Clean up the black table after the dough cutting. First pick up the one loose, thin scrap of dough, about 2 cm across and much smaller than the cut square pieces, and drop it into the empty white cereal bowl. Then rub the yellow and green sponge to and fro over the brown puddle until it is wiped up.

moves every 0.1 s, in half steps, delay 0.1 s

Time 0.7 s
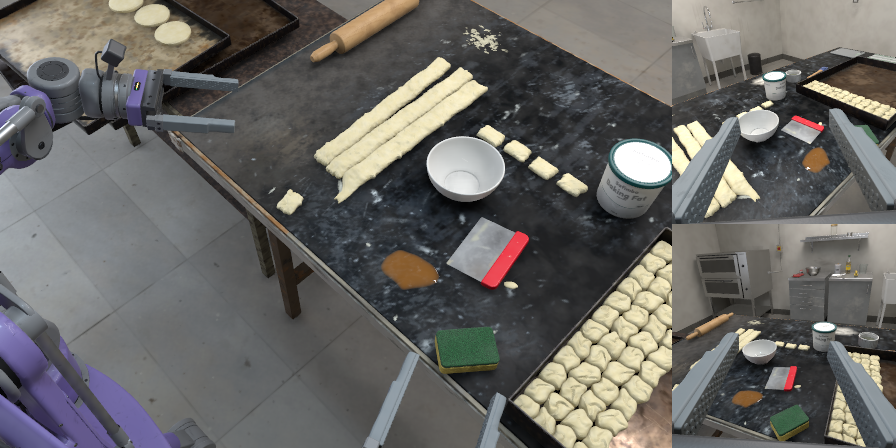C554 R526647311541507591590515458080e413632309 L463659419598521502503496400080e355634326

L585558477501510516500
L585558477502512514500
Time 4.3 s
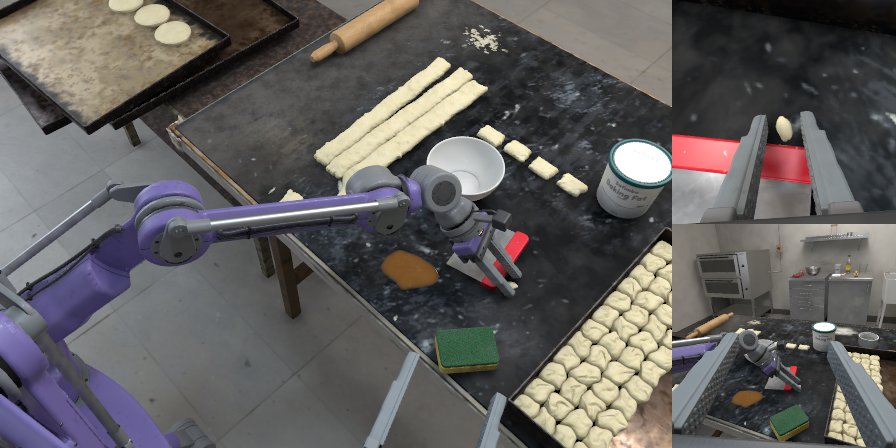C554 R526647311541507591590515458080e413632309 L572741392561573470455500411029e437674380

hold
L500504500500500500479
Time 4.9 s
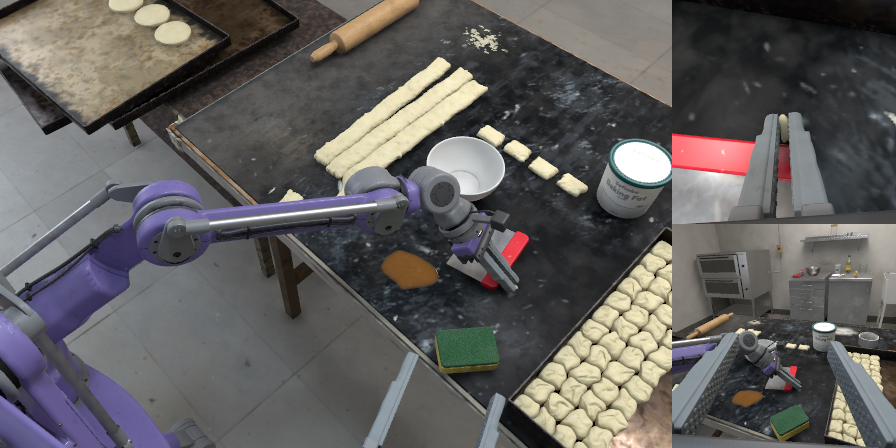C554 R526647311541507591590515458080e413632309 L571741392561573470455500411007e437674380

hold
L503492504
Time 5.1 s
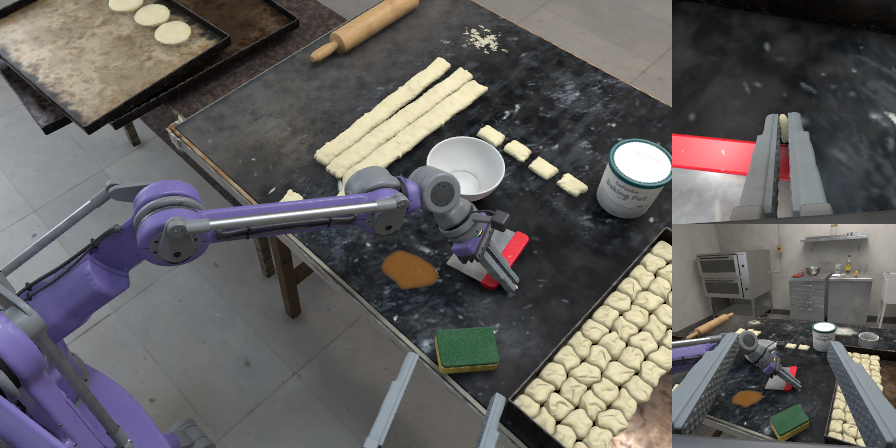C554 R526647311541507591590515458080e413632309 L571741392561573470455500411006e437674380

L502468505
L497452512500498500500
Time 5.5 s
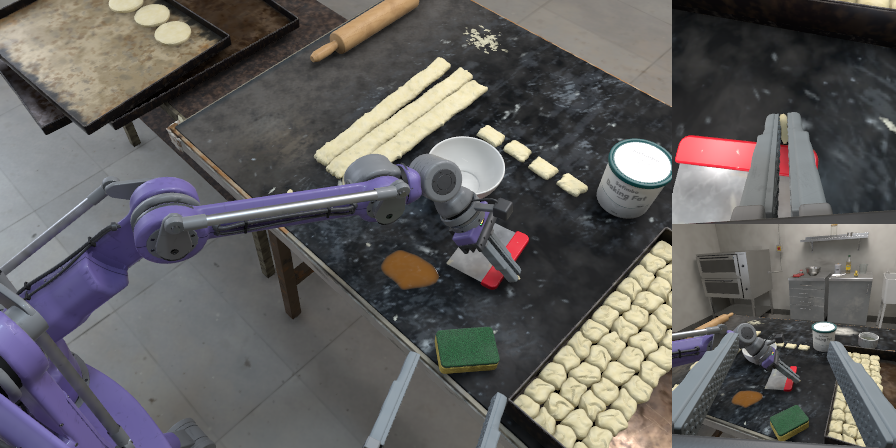C554 R526647311541507591590515458080e413632309 L571733395561573471457500410006e435671380

hold
L500498504
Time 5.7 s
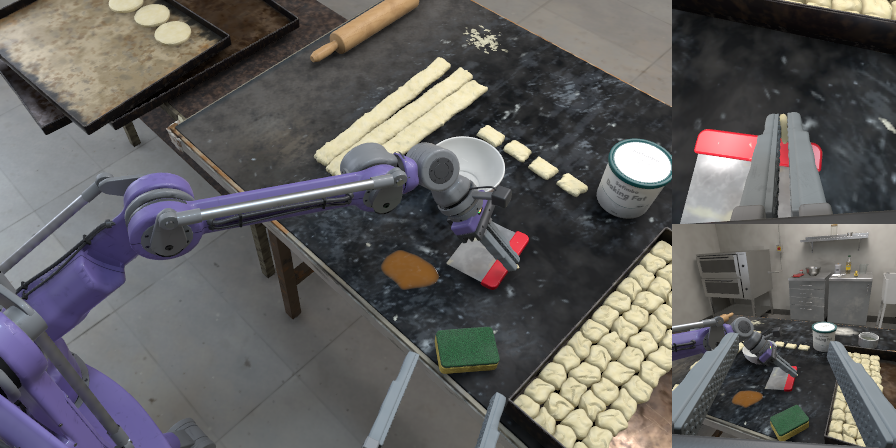C554 R526647311541507591590515458080e413632309 L570730397562573472459500409006e434670380

hold
hold
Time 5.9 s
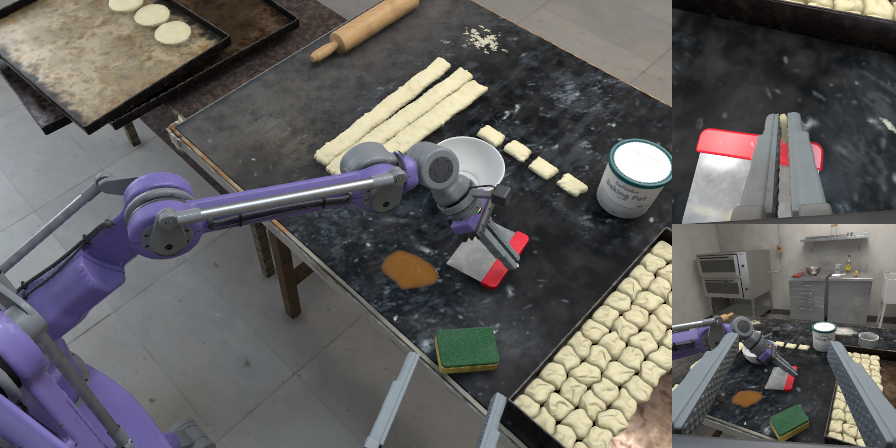C554 R526647311541507591590515458080e413632309 L570730397562573472459500409006e434670380

L496482518500496500500
L490466539500490500500
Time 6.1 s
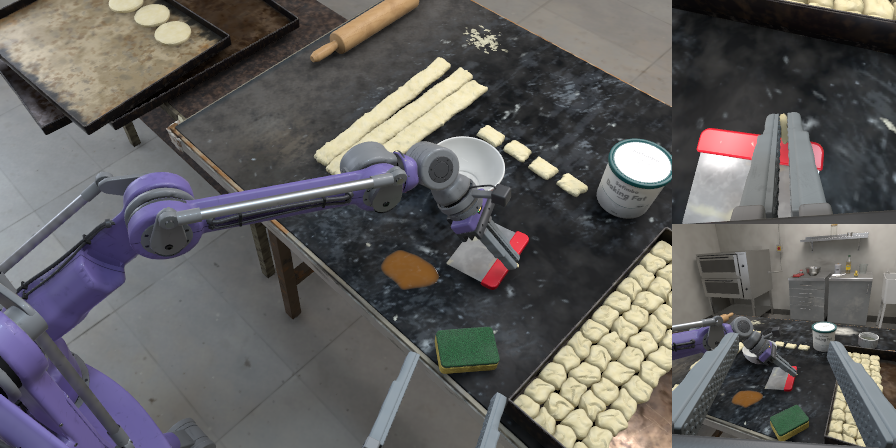C554 R526647311541507591590515458080e413632309 L570729398562573473460500408006e434669381

L481462566500484500500
L477466584500482500500
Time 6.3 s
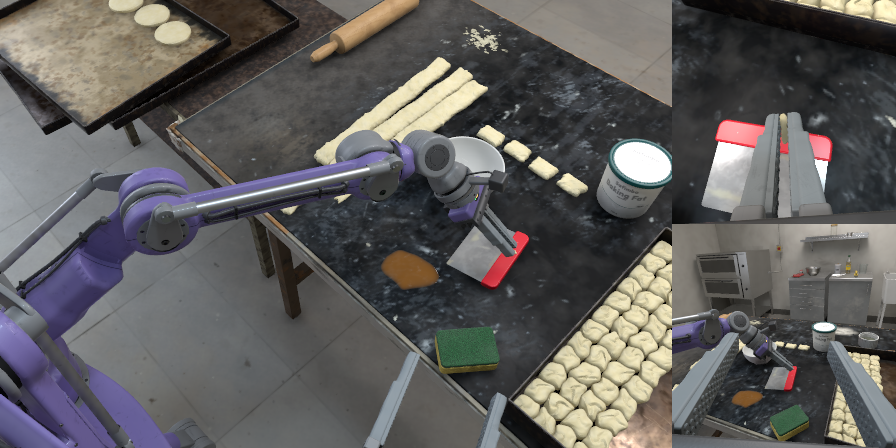C554 R526647311541507591590515458080e413632309 L568725405564574477465500406006e432667382

L475472592500478500500
L476482595500478500500
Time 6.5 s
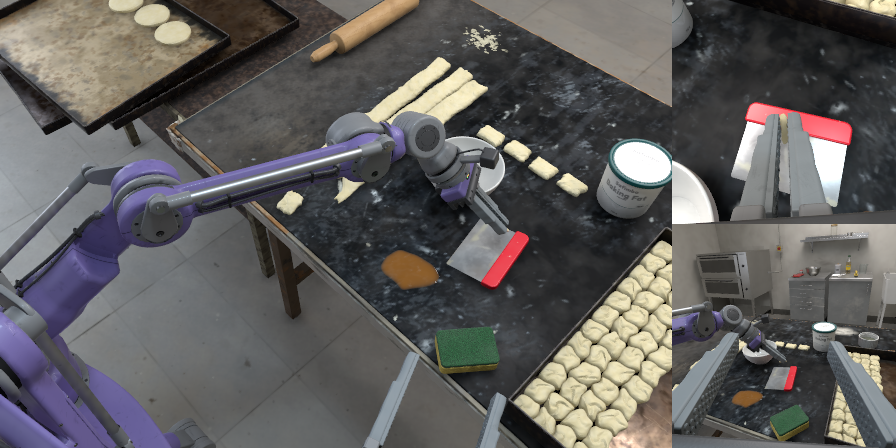C554 R526647311541507591590515458080e413632309 L564721418566574483475500403006e430666385

L476490595501478498500
L474494594501478498500
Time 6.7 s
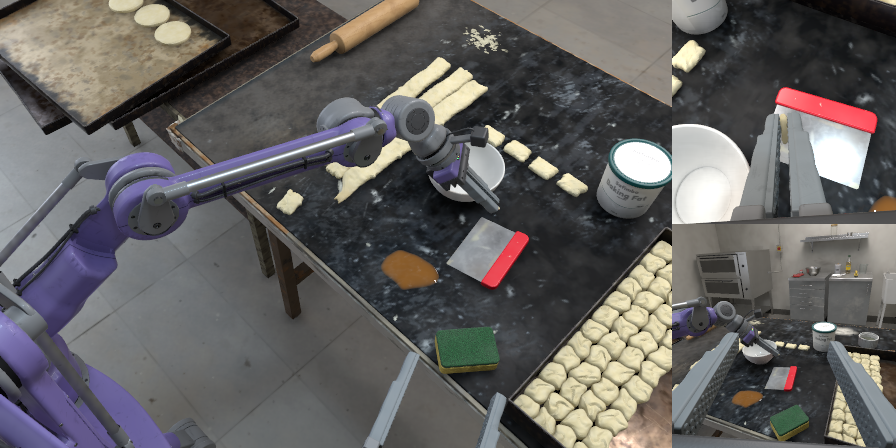C554 R526647311541507591590515458080e413632309 L562720426567573487481500402006e428665387

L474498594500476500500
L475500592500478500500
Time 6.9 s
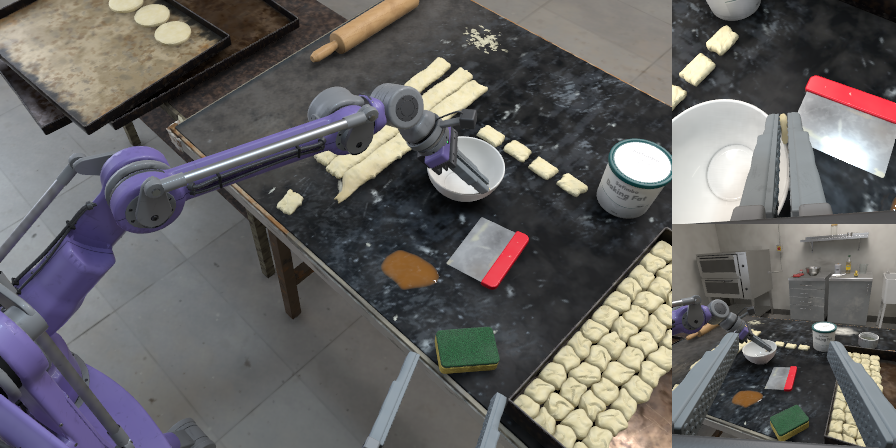C554 R526647311541507591590515458080e413632309 L559720437568573493490500400006e427666390

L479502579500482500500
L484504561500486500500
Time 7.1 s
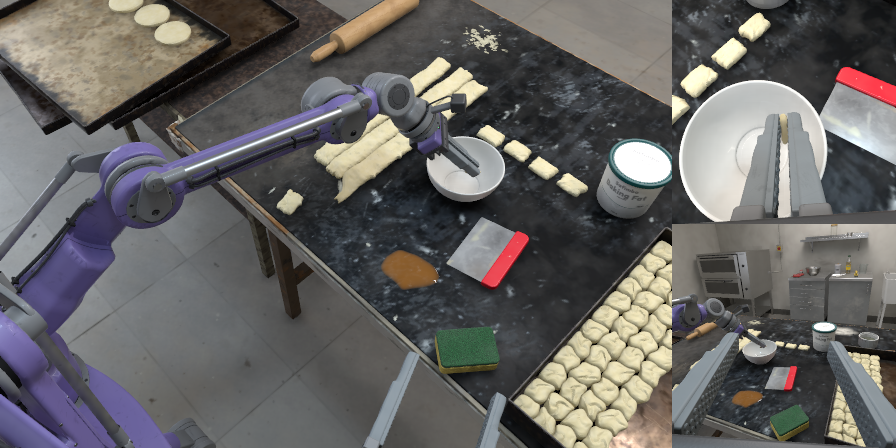C554 R526647311541507591590515458080e413632309 L557720446568573498497500400006e426667392

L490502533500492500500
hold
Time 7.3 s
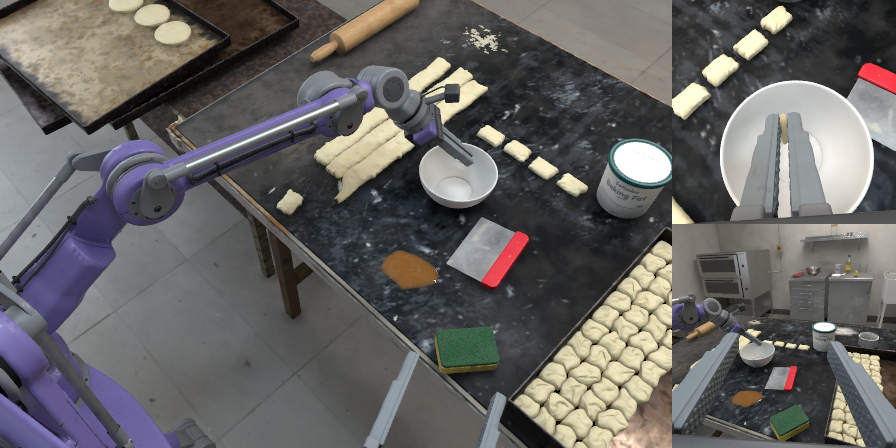C554 R526647312541507591590515458080e413632309 L555720450568573500501500400006e426667393

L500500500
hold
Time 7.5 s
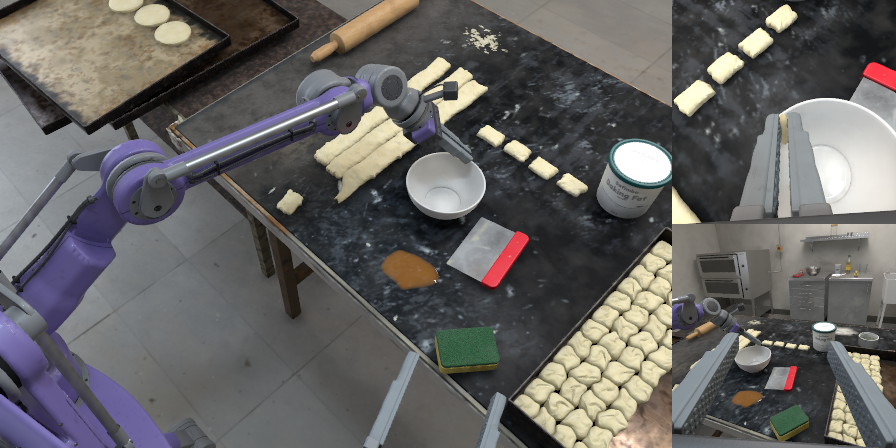C554 R526647311541507591590515458080e413632309 L555720450568573500501500400006e425667394

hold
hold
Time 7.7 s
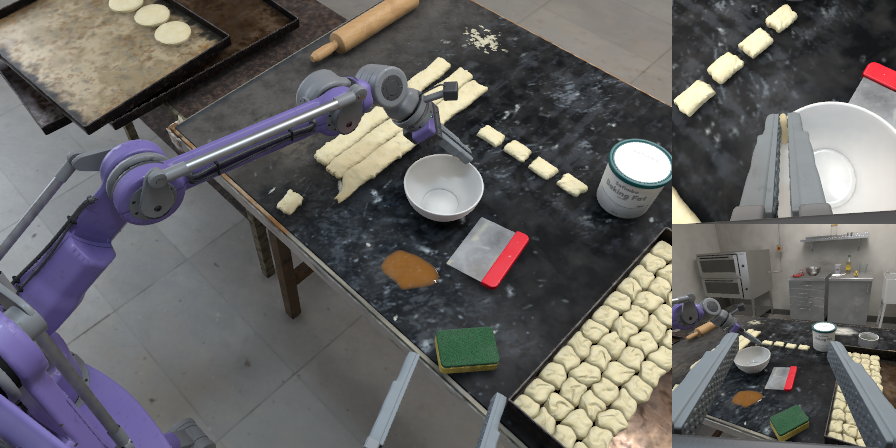C554 R526647311541507591590515458080e413632309 L555720450568573500501500400006e426667394

hold
L483500480
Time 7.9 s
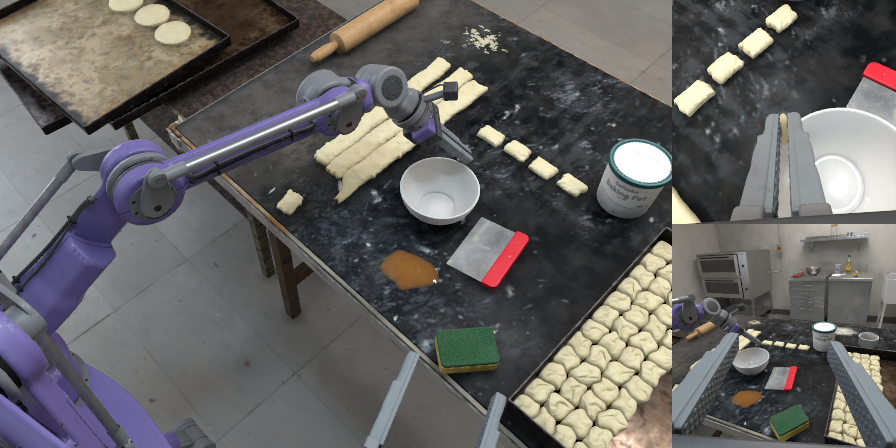C554 R526647312541507591590515458080e413632309 L555720450568573500501500400006e425667394

L461502461501500503500
L445508444500500504500
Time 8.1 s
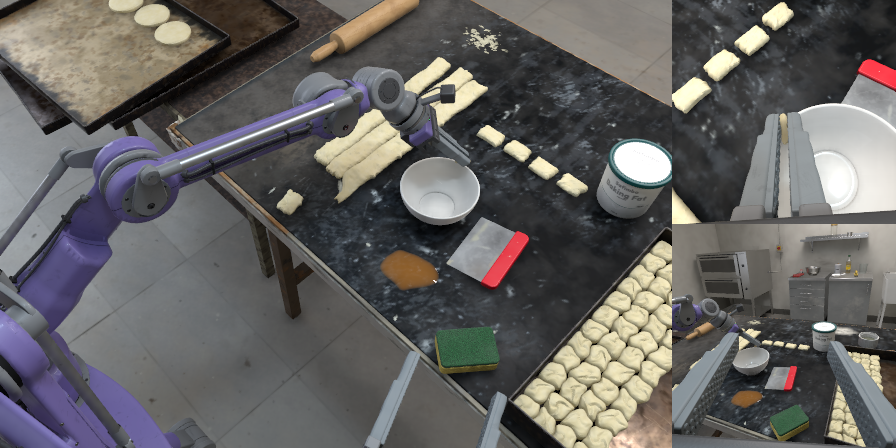C554 R526647312541507591590515458080e413632309 L551720446568574501501500400006e422660390

L439520439500500504500
L455538456500500504500
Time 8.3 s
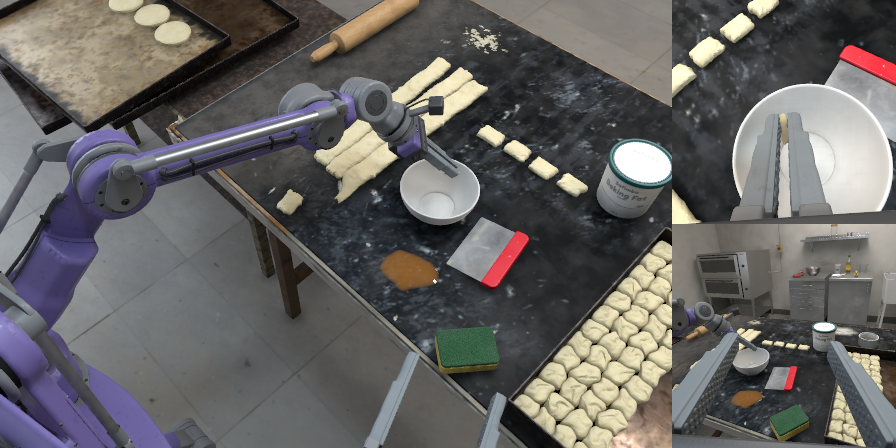C554 R526647311541507591590515458080e413632309 L544722439567574501501500400006e416653386

L479548479500500504524
L495534493499500502500
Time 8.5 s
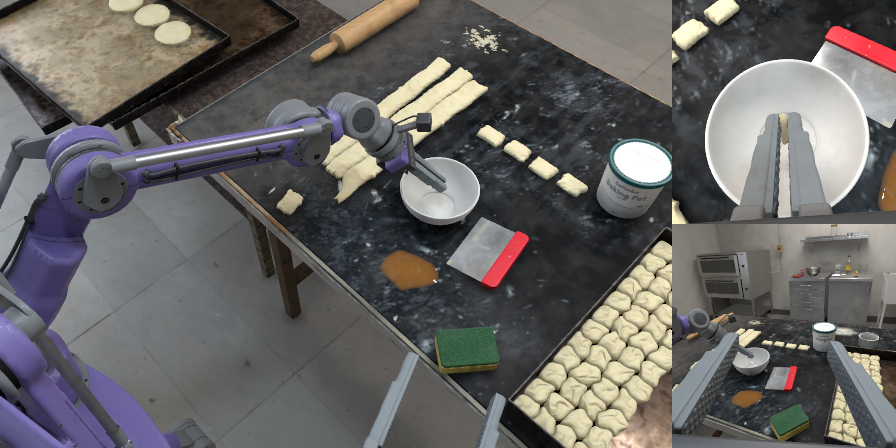C554 R526647311541507591590515458080e413632309 L542728436566575501501500400006e415652385

hold
hold
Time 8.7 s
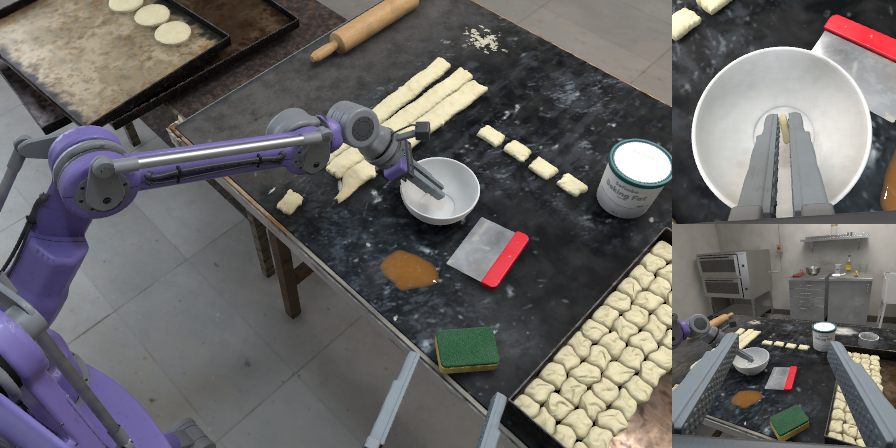C554 R526647312541507591590515458080e413632309 L542729436566575501501500400023e415652385

L499500502
hold
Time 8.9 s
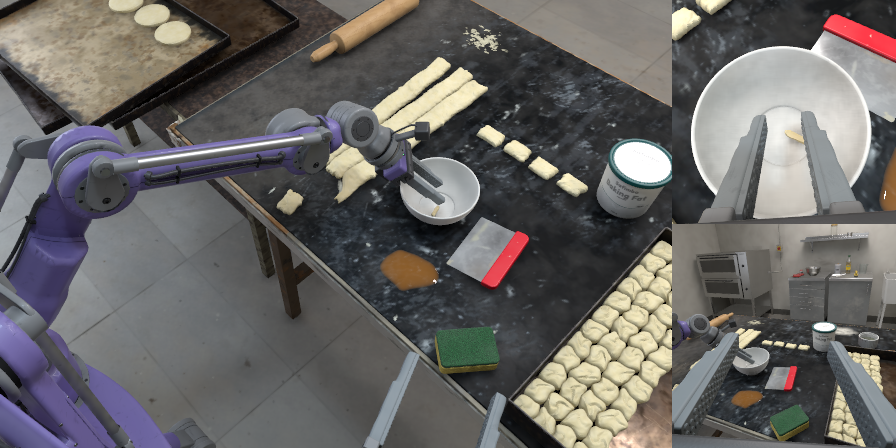C554 R526647311541507591590515458080e413632309 L542729436566575501501500400030e415652385

hold
hold
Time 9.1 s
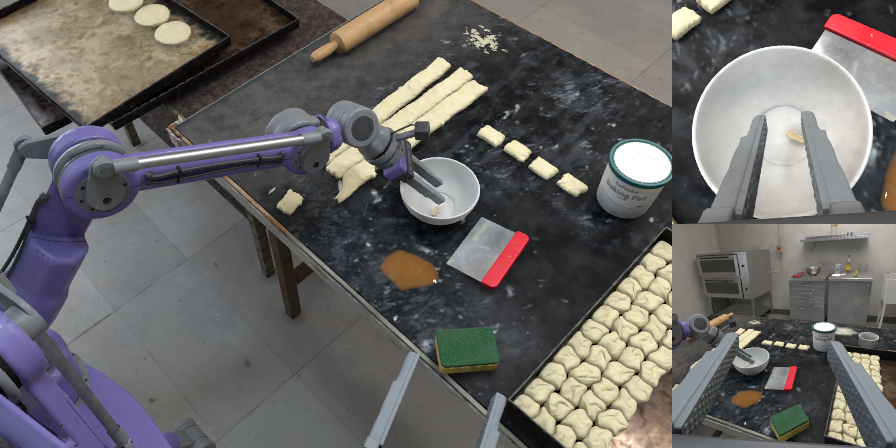C554 R526647311541507591590515458080e413632309 L542729436566575501501500400030e415652385

hold
L501474494
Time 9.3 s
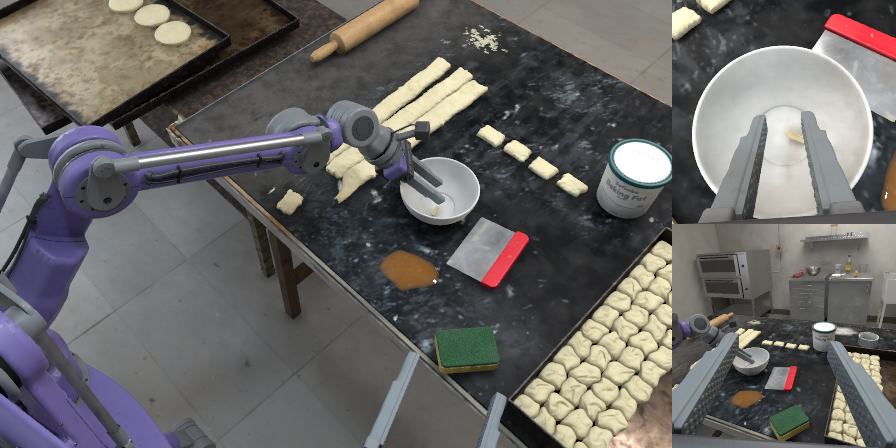C554 R526647311541507591590515458080e413632309 L542729436566575501501500400030e415652385

L503450481500502500540
L502448450500504500540
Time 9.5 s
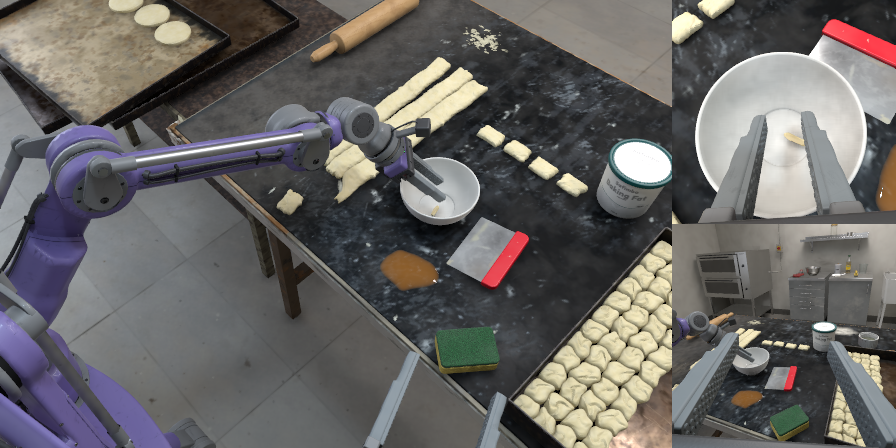C554 R526647312541507591590515458080e413632309 L542724434566575500500500400030e414650384

L505460418499504502540
L506478401501504503540
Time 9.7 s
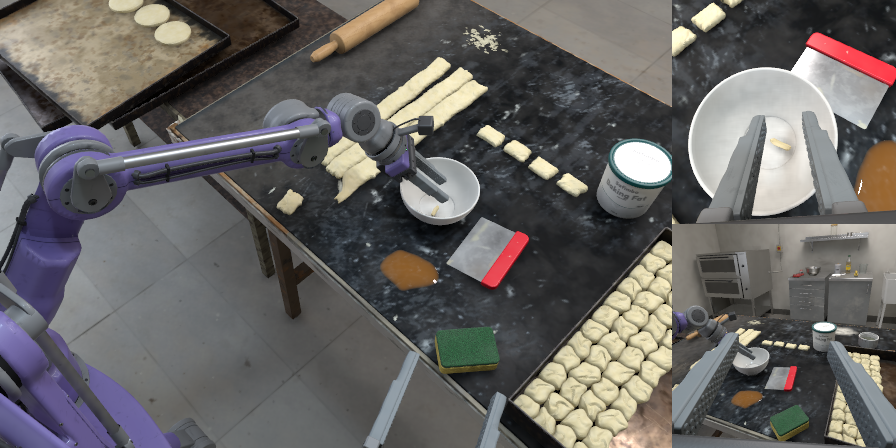C554 R526647312541507591590515458080e413632309 L542719426565576499499500400047e412647380

L506494396502506501533
L507506394500506500500
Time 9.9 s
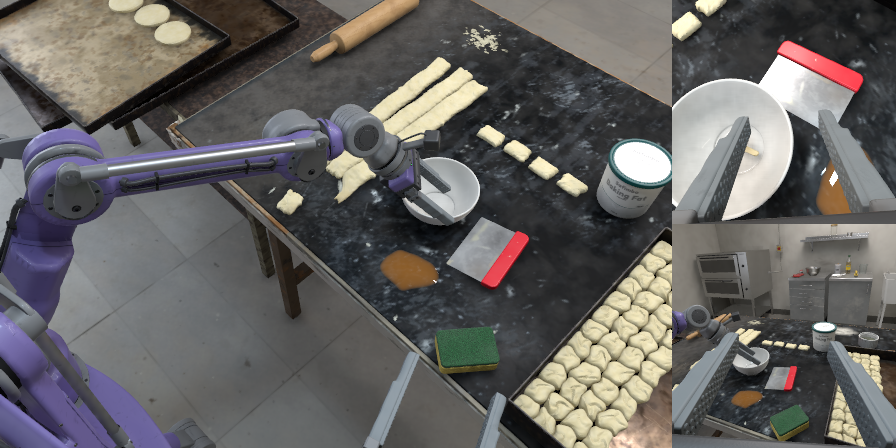C554 R526647311541507591590515458080e413632309 L543719411565576498496501400080e410645376

L508512397500506500500
L508516397499506502500
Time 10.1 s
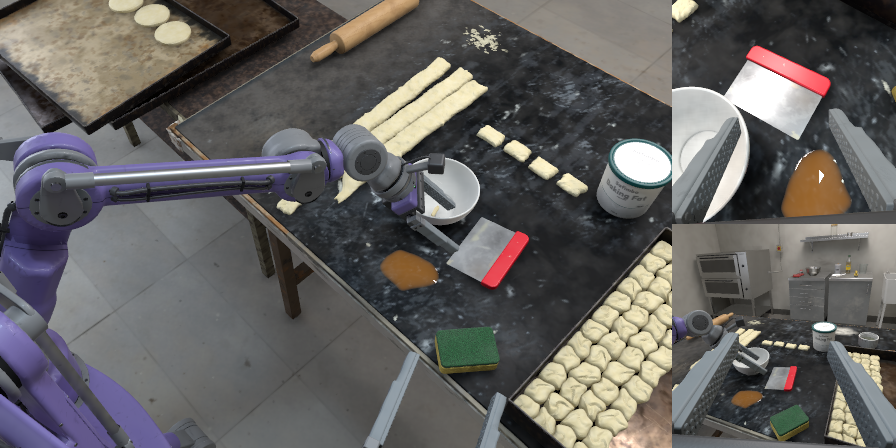C554 R526647311541507591590515458080e413632309 L544720403565576497495501400080e409643373

L506518396499506502500
L506522396499506502500
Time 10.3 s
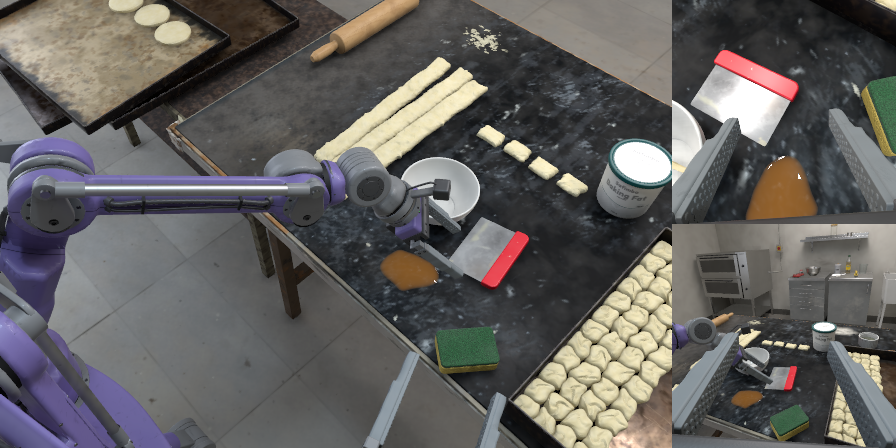C554 R526647311541507591590515458080e413632309 L545722388564577495492501400080e409642370

L506522396499506502500
L506522396500506500500
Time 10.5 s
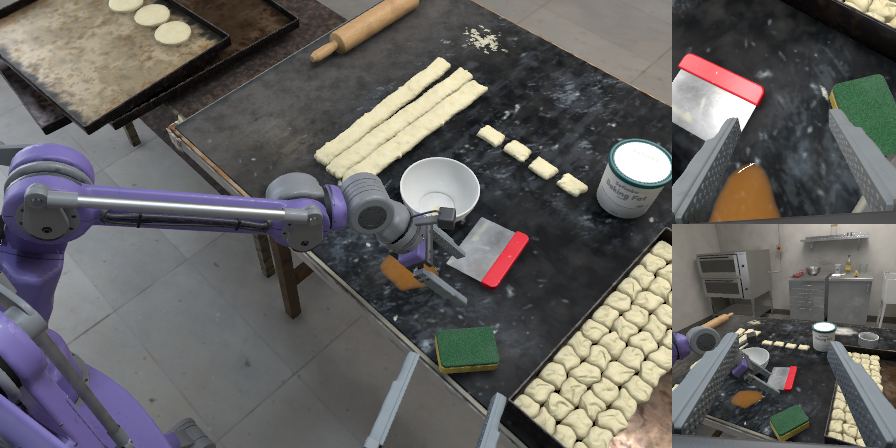C554 R526647311541507591590515458080e413632309 L546725376564577494490500401080e410642367

L506522401500506500500
L505518416499504502500
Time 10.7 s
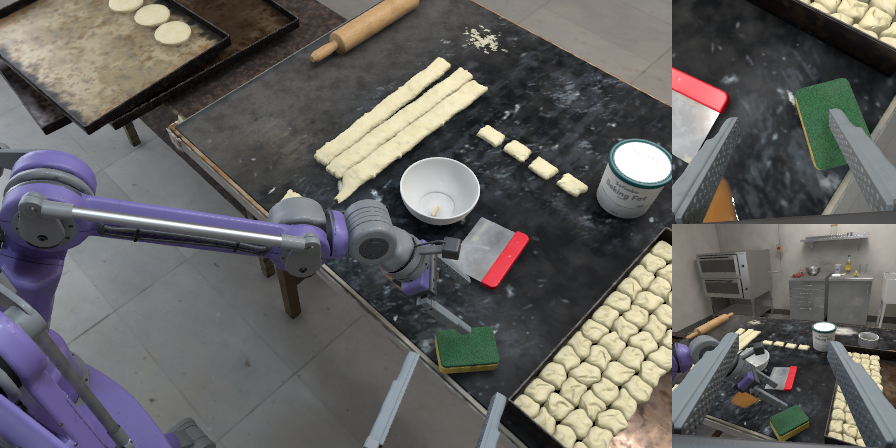C554 R526647311541507591590515458080e413632309 L547727366564577493488500401080e411642364

L504514437499504502500
L502508468
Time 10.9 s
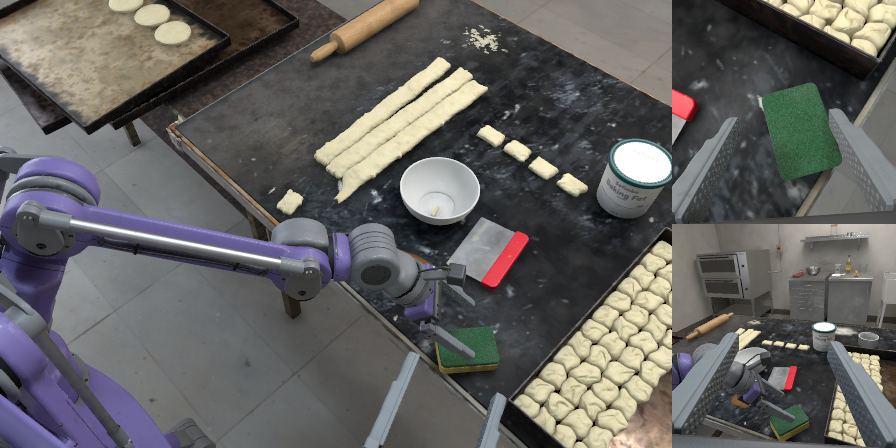C554 R526647311541507591590515458080e413632309 L547728361563577492487500401080e412643363

L501502489
L500500500
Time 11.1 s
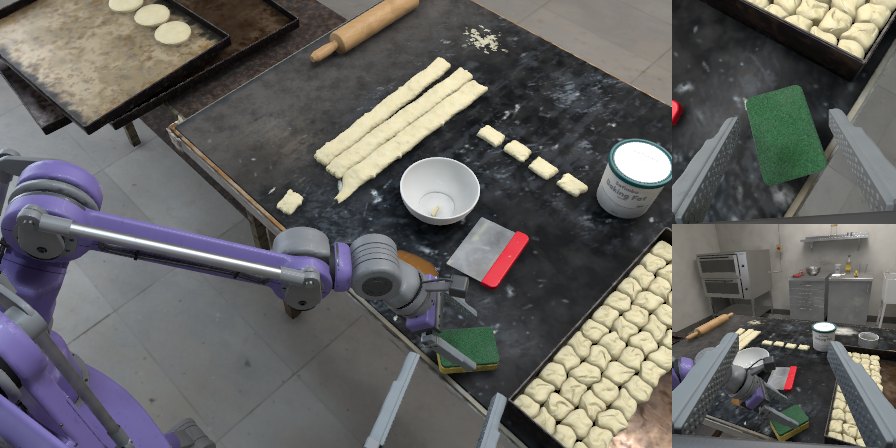C554 R526647311541507591590515458080e413632309 L547729359563577492486500401080e412643362

hold
hold
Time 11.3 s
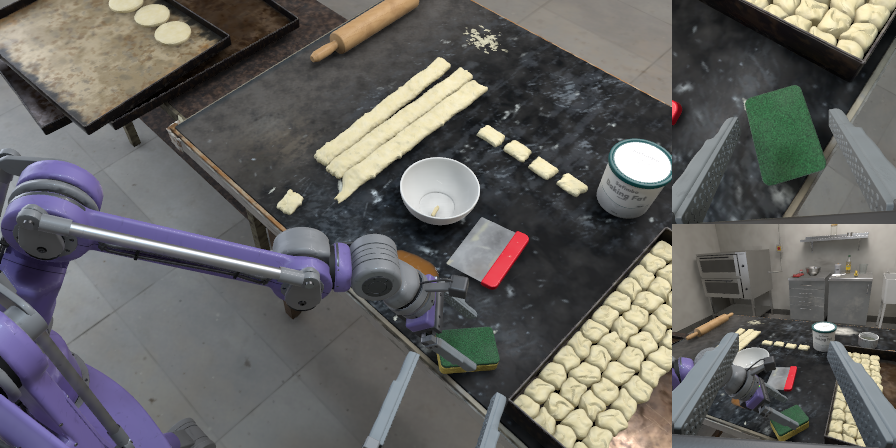C554 R526647311541507591590515458080e413632309 L547729360563577491486500401080e412643362

hold
L504514502
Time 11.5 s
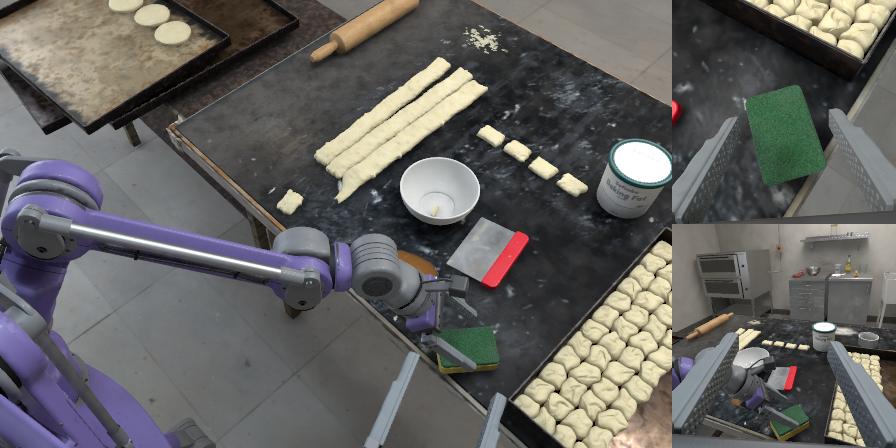C554 R526647311541507591590515458080e413632309 L547729360563577491486500401080e412643362

L505528503
L505534503
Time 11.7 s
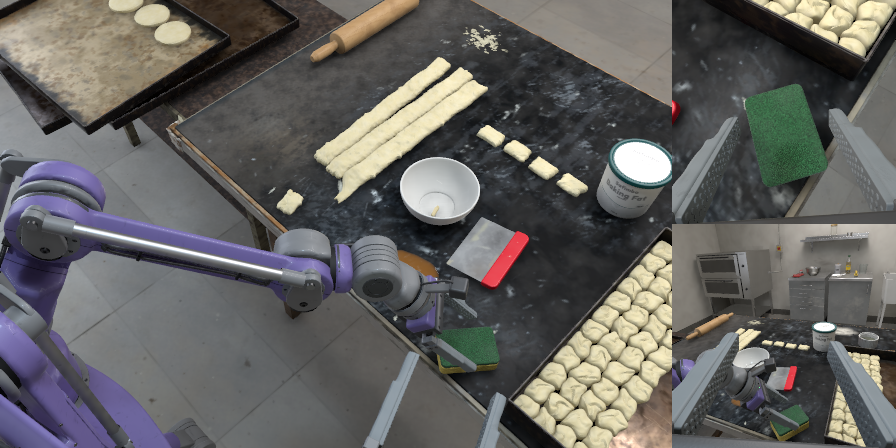C554 R526647311541507591590515458080e413632309 L548732360563577491486500401080e414644362

L504534502
L502530501
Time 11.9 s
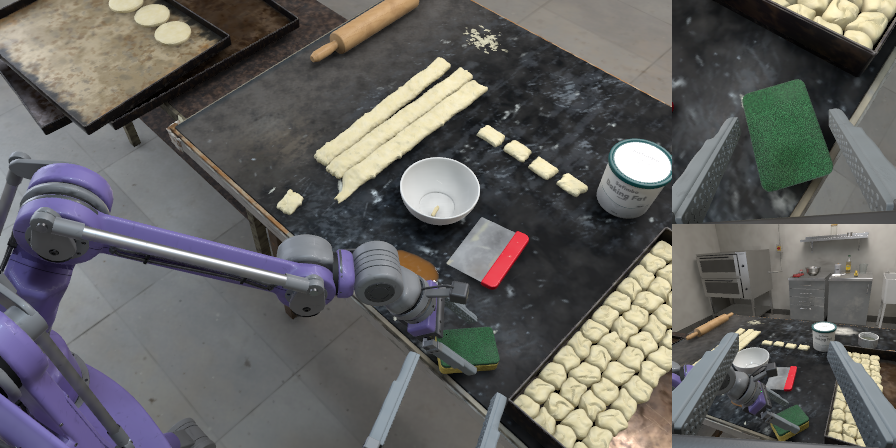C554 R526647311541507591590515458080e413632309 L548735360563577491486500401080e416645363

L500524500500500500468
L498514499
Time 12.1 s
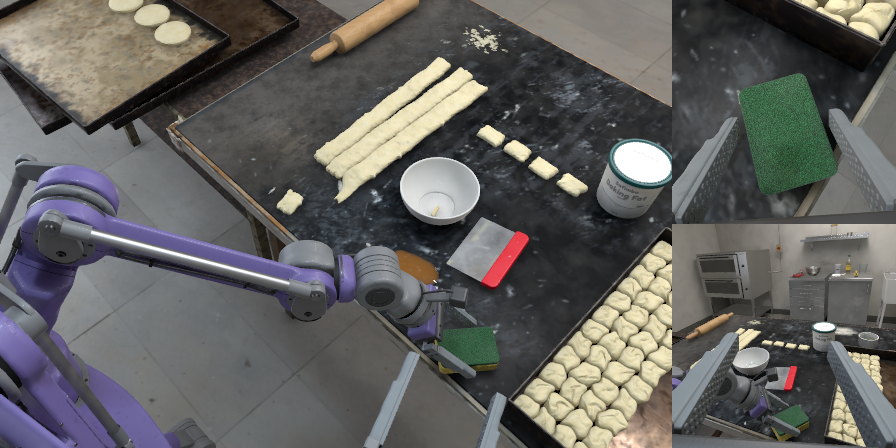C554 R526647311541507591590515458080e413632309 L548738360563577491486500401080e417646363

L500506500
hold
